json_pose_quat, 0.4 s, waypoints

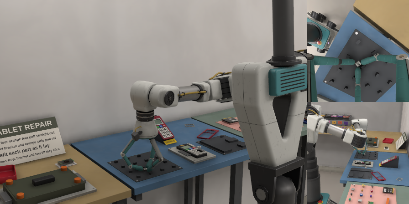R 435 129 -19, 1 0 -100, 100 0 1, 19, tips 0 -16 167, 14 8 167, -14 8 167. Base. Camera -651 942 608, 76 -59 -26, -62 -79 -1
{"arm": {"position": [0.435, 0.129, -0.019], "rotation": [0.003, 0.707, 0.707, 0.001], "gripper": 0.019, "thumb": [0.000, -0.016, 0.167], "index": [0.014, 0.008, 0.167], "middle": [-0.014, 0.008, 0.167]}, "base": [0.000, 0.000, 0.000]}

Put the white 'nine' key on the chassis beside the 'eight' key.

{"arm": {"rotation": [0.003, 0.708, 0.706, 0.000], "gripper": 0.008, "thumb": [0.000, -0.011, 0.168], "index": [0.010, 0.006, 0.167], "middle": [-0.010, 0.006, 0.167]}, "base": [0.000, 0.001, 0.000]}
